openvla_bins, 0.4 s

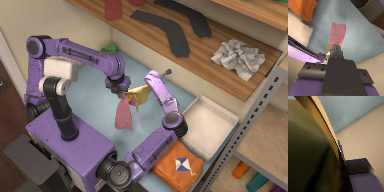R 84 -92 1467, 18 -3 98, -64 -76 9, 4. L -101 -4 1097, 7 54 84, -96 -18 20, 3. Base. Camera 1189, 4 -64 -76

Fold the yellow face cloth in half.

120 132 111 128 128 128 7 128 128 128 128 128 128 0 128 128 128
